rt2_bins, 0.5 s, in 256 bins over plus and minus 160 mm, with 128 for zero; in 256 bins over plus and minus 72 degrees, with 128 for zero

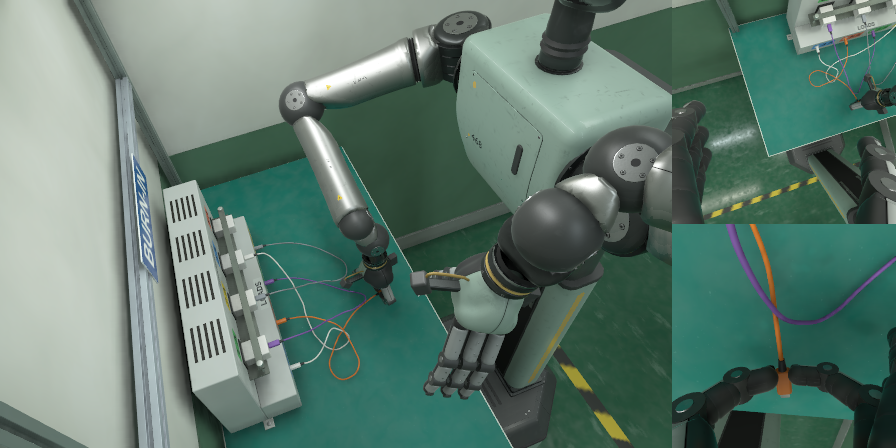R 327 -92 51, -5 1 -100, 17 -99 -2, 7, tips 0 -14 128, 23 90 139, 0 11 130, -23 93 137. L 380 270 546, 32 -18 -93, -36 -93 5, 126, tips 0 76 145, 23 -74 147, 0 -74 147, -23 -74 147. Base. Camera 554 506 1110, -15 -63 -76, -94 33 -10

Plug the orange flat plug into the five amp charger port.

0 133 119 235 136 112 126 255 128 128 128 128 119 133 128 128 127 128 129 129 127 128 128 128 128 128 0 128 128 128 128 128 128 128 128 128 128 128 128 128 128 128
